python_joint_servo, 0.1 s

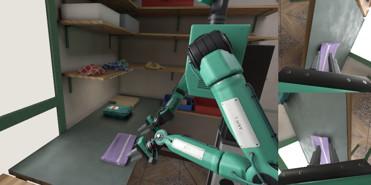R joints 22 27 -89 111 -26 -77 -1, 386 -21 854, 73 13 -67, -67 -6 -74, 22. L joints -35 21 -20 122 -31 -45 -36, 344 232 854, 73 7 -68, 66 13 74, 22. Torso joints 826. Base. Camera 96 839 1387, 34 -90 -28, -93 -36 5
right.servo_j([0.378, 0.472, -1.553, 1.936, -0.452, -1.338, -0.025])
right.gripper.move(0.022)
left.servo_j([-0.613, 0.364, -0.354, 2.126, -0.537, -0.788, -0.623])
left.gripper.move(0.022)
torso.move(0.826)
base.move(0.000, 0.000, 0.000)

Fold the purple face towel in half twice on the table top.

right.servo_j([0.379, 0.467, -1.553, 1.932, -0.452, -1.341, -0.027])
left.servo_j([-0.613, 0.367, -0.351, 2.124, -0.533, -0.784, -0.621])
base.move(0.001, 0.006, 0.006)
